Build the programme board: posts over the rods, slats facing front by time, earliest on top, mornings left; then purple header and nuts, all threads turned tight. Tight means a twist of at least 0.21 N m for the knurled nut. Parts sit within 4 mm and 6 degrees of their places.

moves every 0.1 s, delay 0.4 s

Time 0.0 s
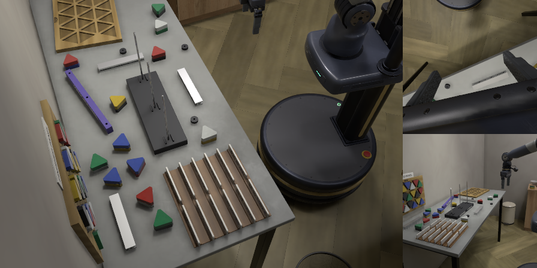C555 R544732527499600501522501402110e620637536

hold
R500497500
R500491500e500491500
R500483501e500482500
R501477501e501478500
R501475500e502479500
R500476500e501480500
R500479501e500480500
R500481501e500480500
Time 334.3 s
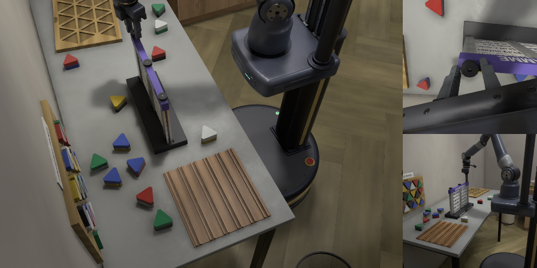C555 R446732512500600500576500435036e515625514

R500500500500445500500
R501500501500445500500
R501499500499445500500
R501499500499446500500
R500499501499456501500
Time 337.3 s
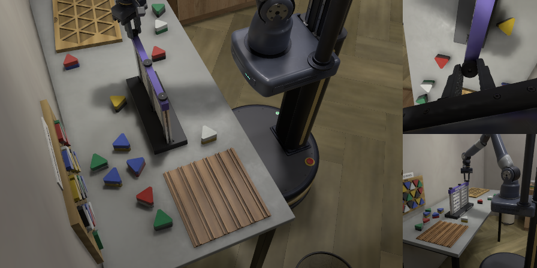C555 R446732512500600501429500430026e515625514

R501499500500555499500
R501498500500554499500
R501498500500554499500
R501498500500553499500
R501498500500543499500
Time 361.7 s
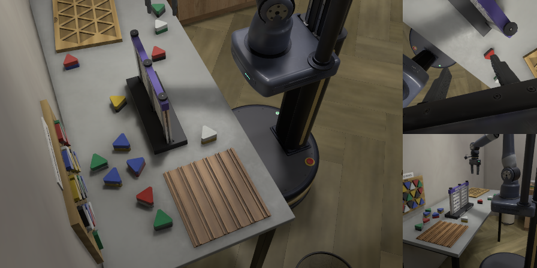C555 R471712514499600501401499515070e546614516

hold
hold
hold
hold
hold
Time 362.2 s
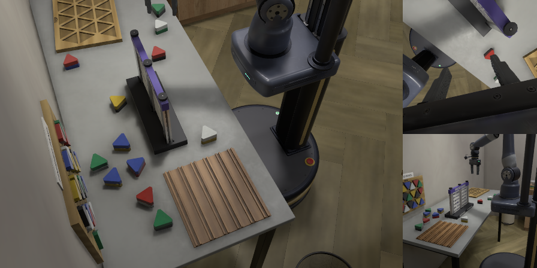C555 R471712514499600501401499515070e546614516

done
